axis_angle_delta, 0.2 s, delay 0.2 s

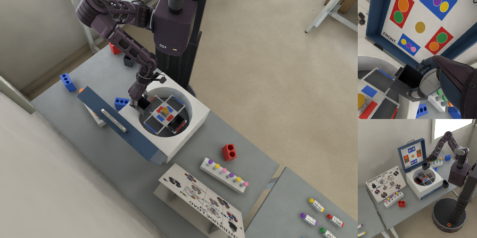R 447 -34 1025, 5 11 -99, 91 -42 0, 44, tips 12 9 105, 20 66 105, 5 66 105, -8 36 47, -18 35 43. Base. Camera 860 171 1932, -39 -2 -92, -27 96 10

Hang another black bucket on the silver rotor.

position: 2.7 6.5 -3.7; rotation: 0.14 -0.15 -0.98 0.6; gripper: 3.0; thumb: 0.3 2.8 -0.6; index: -0.1 -1.4 -0.3; middle: 0.0 -1.4 -0.4; ring: 0.0 0.0 0.0; little: 0.0 0.0 0.0
base: 0.0 0.0 0.0
